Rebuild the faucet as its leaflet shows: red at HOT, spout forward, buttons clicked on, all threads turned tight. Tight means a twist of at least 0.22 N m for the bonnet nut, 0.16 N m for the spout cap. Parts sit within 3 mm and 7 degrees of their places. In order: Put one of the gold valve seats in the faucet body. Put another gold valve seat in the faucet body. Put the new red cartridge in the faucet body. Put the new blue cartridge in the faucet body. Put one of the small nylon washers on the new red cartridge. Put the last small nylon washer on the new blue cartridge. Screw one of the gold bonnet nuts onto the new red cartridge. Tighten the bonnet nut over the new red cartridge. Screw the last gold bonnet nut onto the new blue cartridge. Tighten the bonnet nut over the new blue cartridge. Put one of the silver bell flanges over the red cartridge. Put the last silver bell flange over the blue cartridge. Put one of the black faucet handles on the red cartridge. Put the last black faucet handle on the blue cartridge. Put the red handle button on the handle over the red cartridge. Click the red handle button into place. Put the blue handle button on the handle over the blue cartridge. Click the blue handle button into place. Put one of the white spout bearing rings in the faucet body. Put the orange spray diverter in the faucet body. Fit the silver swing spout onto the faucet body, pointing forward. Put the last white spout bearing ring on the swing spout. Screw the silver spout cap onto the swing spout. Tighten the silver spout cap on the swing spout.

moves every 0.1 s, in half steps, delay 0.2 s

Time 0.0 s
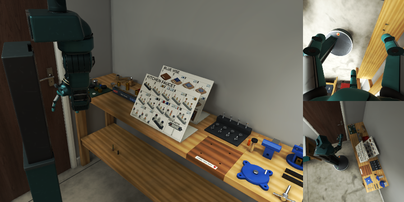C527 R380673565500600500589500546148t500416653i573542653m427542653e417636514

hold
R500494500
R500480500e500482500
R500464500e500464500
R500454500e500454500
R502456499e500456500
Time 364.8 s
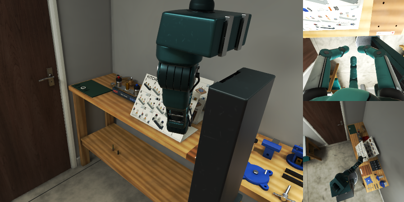C527 R545632513500600500527500404027t500478653i518511653m481511653e537624455

B501500491
B502500482
B502500473
R504500499 B502500465
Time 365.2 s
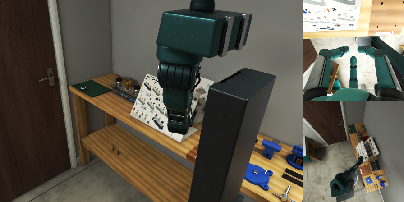C527 R547632513500600500525500403027t500478653i518511653m481511653e539624455

B502499458
B503499451
B504499444
R500500500 B505499438
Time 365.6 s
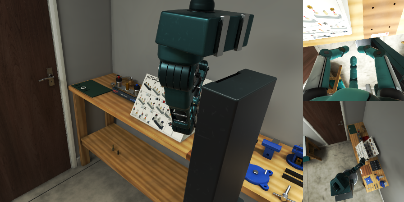C527 R561632512500600500513500401027t500478653i518511653m481511653e545624456

B505499433
B505499429
B505499424
R502500499 B505499420
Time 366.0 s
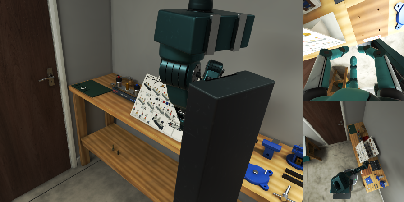C527 R581632507500600500494500400027t500478653i518511653m481511653e555624455

B505499418
B505499417
B506499415
B506499415
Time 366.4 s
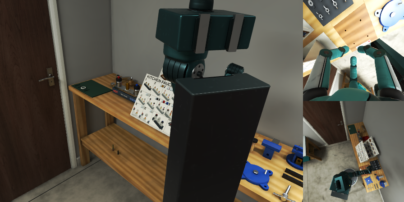C527 R605632496500600500470500405027t500478653i518511653m481511653e567624451

B506499416
B505499417
B505499419
B505499422
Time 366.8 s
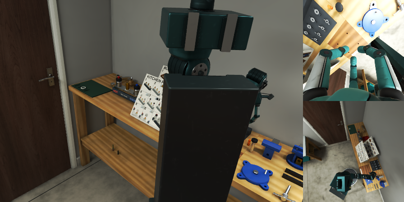C527 R626632478500600500447500415027t500478653i518511653m481511653e578624445

B505499426
B504499431
B504499436
B503499441
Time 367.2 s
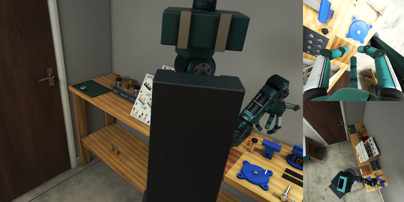C527 R640632459500600500430500429027t500478653i518511653m481511653e586624437

B503499447
B503499454
B502499462
R500500502 B502499470
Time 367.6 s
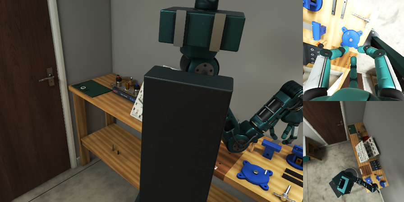C527 R648632443500600500419500441027t500478653i518511653m481511653e590624430

B501499477
R498500502 B501499485
R498500504
hold
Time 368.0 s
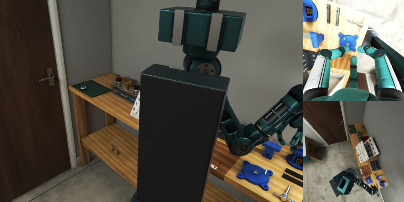C527 R650632436500600500415500447027t500478653i518511653m481511653e592624427

hold
hold
hold
R502492504t500501500 B500500500
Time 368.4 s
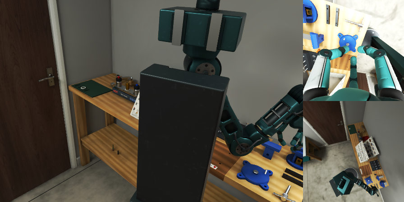C527 R650632436500600500415500447027t500478653i518511653m481511653e592624427

R503486512500498500500
R505494533500490500500
R507508553500480500500
R508522577500472500500
R509528595500468500500
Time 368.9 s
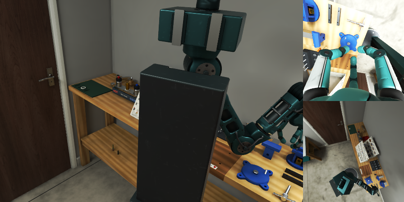C527 R651631441500600500418500443026t500479653i518511653m481511653e593623430

R502532603500466500500
R498534602500466500500
R496536602502466500500
R498538600502468498500
